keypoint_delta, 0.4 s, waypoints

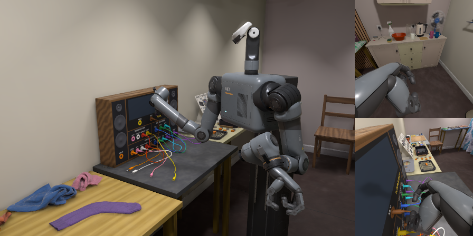R -127 445 1825, -54 77 34, 76 28 59, 11, tips 17 27 108, 26 65 109, 6 44 76, -13 40 67. L 309 490 756, -35 84 -42, -88 -13 46, 11, tips 18 -27 108, 26 -65 109, 6 -44 75, -13 -40 67. Base. Camera 702, 0 25 97, 100 1 0

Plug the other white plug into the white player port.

R523506451500510471496505490t500500500i500501500r500501500 L501500500496499503504500499t500500500i500499500m500500500r500500501 B500500500
